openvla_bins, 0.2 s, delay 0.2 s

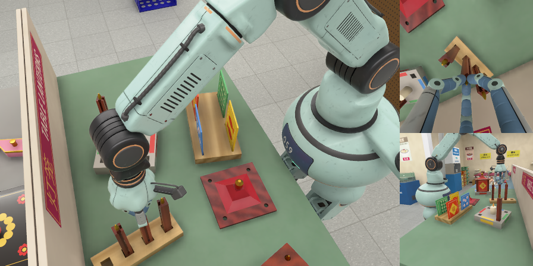R -128 168 703, -2 63 78, -65 58 -49, 4, tips 0 -10 146, 9 5 146, -9 5 146. Base. Camera 1630, 1 -62 -78

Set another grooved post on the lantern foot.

128 116 116 128 129 130 0 128 129 128 127 127 128 129 127 128 128 128 128
